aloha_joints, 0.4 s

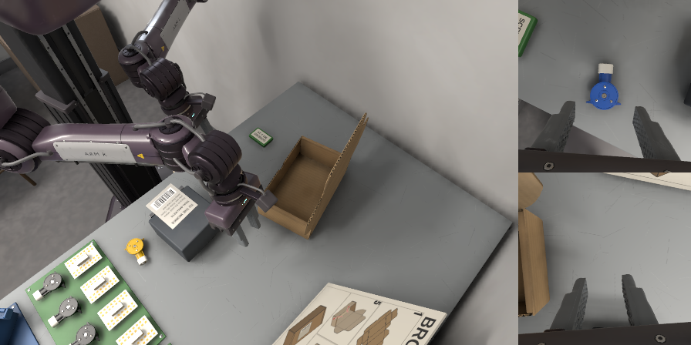R joints 7 5 -26 92 26 -82 1, 520 -134 116, 29 -7 -95, -2 -100 7, 35. L joints 4 20 -79 105 66 -78 20, 297 22 73, 33 4 -94, 11 -99 0, 60. Torso joints 886. Base. Camera 679 -349 749, -28 46 -84, 87 50 -2
[0.077, 0.350, -1.374, 1.841, 1.158, -1.360, 0.343, 0.54, 0.127, 0.093, -0.455, 1.612, 0.449, -1.438, 0.018, 0.32, 0.886, 0.000, 0.000, 0.000]

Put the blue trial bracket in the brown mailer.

[-0.012, 0.318, -1.252, 1.796, 1.040, -1.287, 0.349, 0.54, 0.125, 0.094, -0.455, 1.615, 0.450, -1.439, 0.019, 0.32, 0.886, 0.000, 0.000, 0.000]
